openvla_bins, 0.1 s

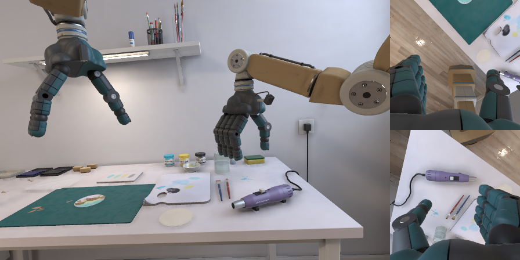R 168 54 684, 8 99 11, -90 12 -42, 115, tips 0 -74 181, 43 67 183, 14 67 183, -14 67 183, -43 67 183. L -262 -24 500, 7 99 12, 75 -13 65, 156, tips 0 97 180, 43 -93 183, 14 -93 183, -14 -93 183, -43 -93 183. Camera 333, -7 -99 -12

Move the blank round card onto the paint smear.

112 133 123 129 138 129 167 128 128 128 128 126 128 128 126 128 128 126 128 128 126 128 118 126 122 128 128 128 255 128 128 128 128 128 128 128 128 128 128 128 128 128 128 128
